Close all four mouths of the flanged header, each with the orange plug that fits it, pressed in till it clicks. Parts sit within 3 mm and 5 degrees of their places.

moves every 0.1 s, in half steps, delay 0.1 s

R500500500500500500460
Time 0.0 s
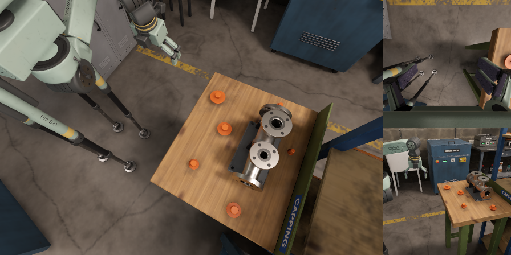C567 R467619371505597522589506454120e412581428

R509500496501504498460e499488496
R524498490501508496460e502470486
R550496479502520494460e521468483
R578494468503532488460
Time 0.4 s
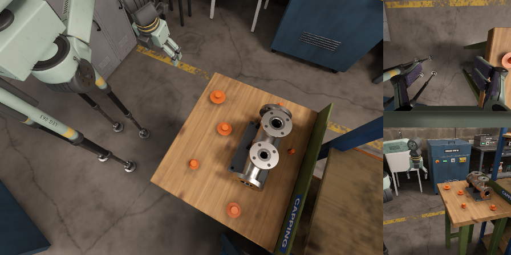C567 R472619369508597523586505449098e414577426

R596494461502544484460
R601494458503552480460
R601492460504556478460
R596492461506558477467
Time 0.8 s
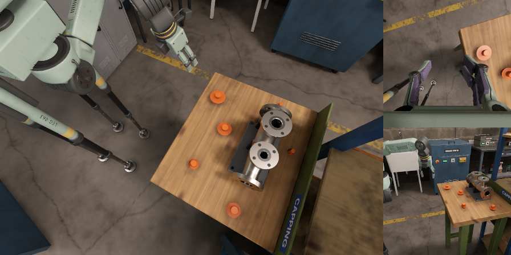C567 R493618361527594519563498423062e427578423

R596494461505560476500
R594494462505560476500
R593494464505560476500
R596494461505562476500
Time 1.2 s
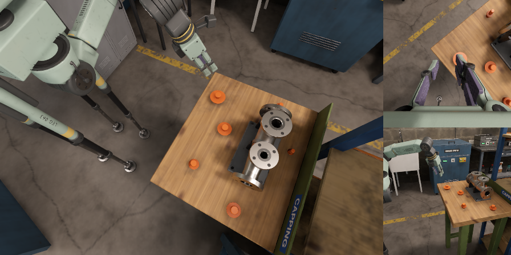C567 R513616353547588506524494403038e436585422

R596494462504558478500
R603494460504558478500
R600492462504552478500
R596494462503546480500
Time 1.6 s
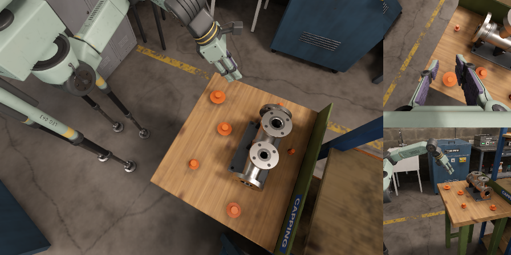C567 R533615345558581488484497401038e444594420

R579494470502534486500
R553498480501522490500
R528498489
R511498497501504498500
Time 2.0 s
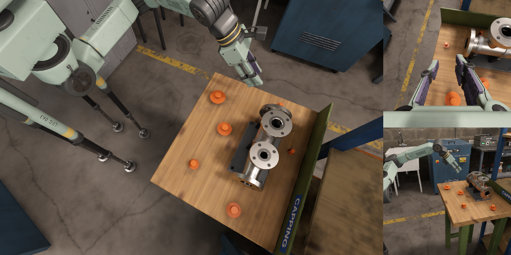C567 R545614340560577478467500406038e451598416

hold
R500500500
hold
R511502497
R530502490
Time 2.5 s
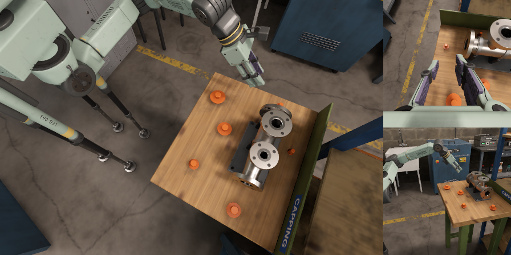C567 R546614340560577478466500406038e451598416

R562510480
R595520471501498498500
R607540468
R598560469
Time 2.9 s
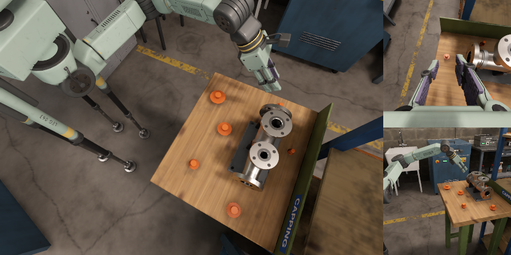C567 R563619334560577479466500406038e463599406

R568562480
R536554489499500498500
R513532497
R502514501
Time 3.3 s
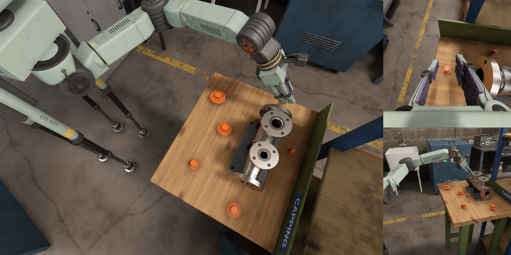C567 R573629331561576478467500406038e468604401

hold
hold
R500502500
R500514500
R500528500
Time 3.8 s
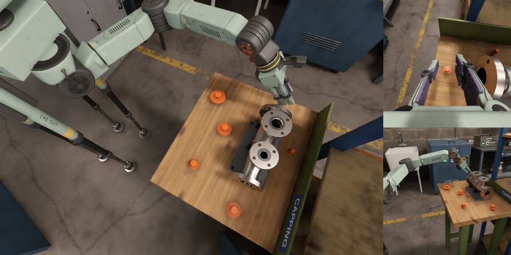C567 R573630331561576478467500406038e468605401

R500542500
R500546500502500501490
R498538499
R498524499
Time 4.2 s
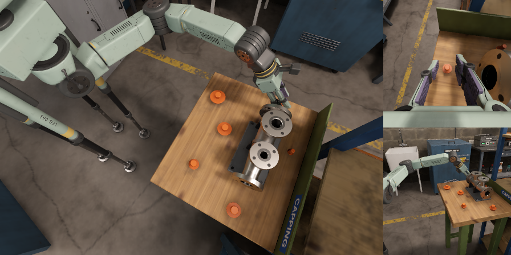C567 R573638331561576479466500406036e467609402

R499512502
hold
R500500500
hold
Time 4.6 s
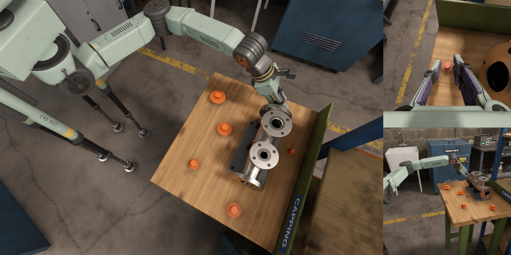C567 R573641331561576479466501406028e467609402

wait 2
R500500500499500502472
hold
R500500500500500500500
hold
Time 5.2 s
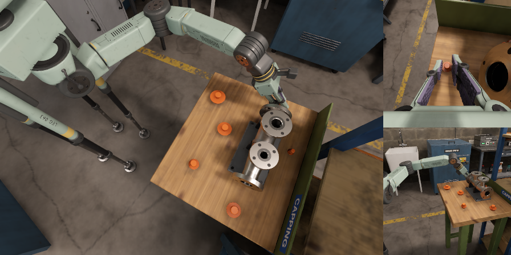C567 R573641331560577479466500406014e468609402

hold
hold
hold
hold
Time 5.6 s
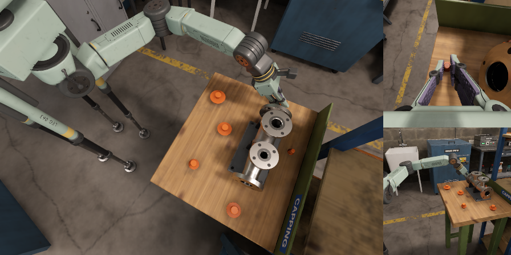C567 R573641331561577479466500406013e467609402

hold
hold
hold
hold
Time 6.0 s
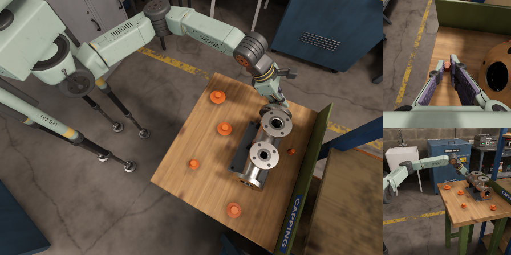C567 R573641331561577479466500406013e467609402

R500484500
R500462500
R497428495
R493400488
R481380470500502500500
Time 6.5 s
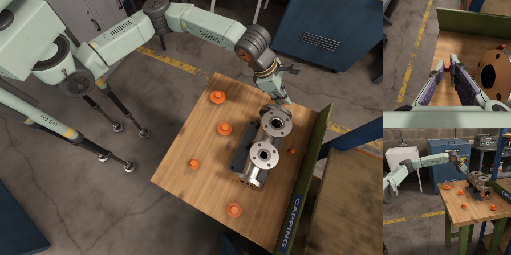C567 R572630331561577479466500406013e468602400

R472376453500504500500
R461382437500504500500
R453396424500504500500e511444460
R446410410500506500500
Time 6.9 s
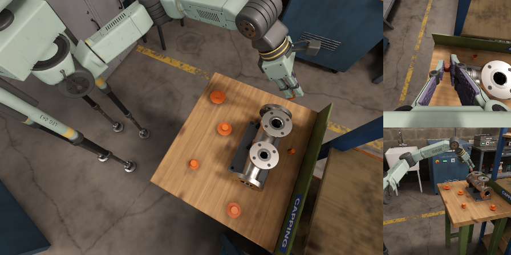C567 R566606320560577477464500407013e470589393

R441422400500506500500
R436438395500506500500
R431452389500506500500
R431482389e524492442
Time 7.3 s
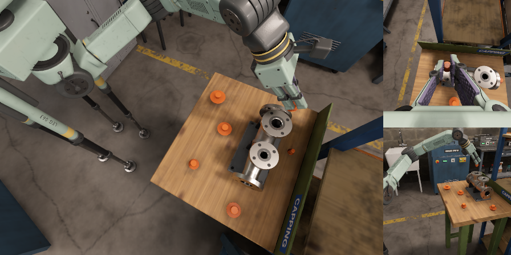C567 R553590299559577475460500408013e472579383

R433508390500504500500e530512444
R451544416500504500500
R472564453
R487558480498502501500
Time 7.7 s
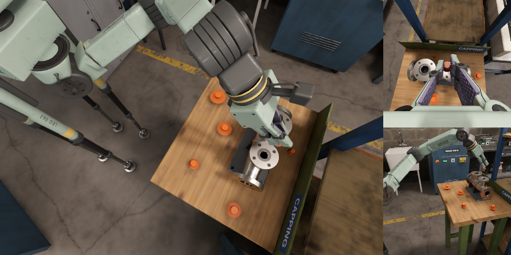C567 R541594280559577474458501409013e477582375

R496540493
R500520500
hold
hold
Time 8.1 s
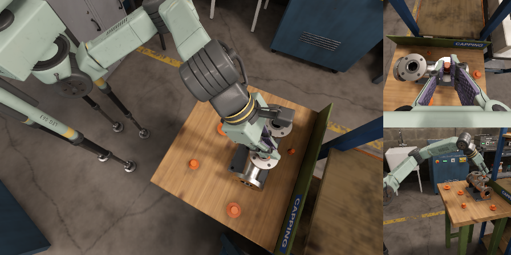C567 R540601278558577473458500409013e477585376

hold
R500502500
R498508501
R498512501502500499500
R500512500
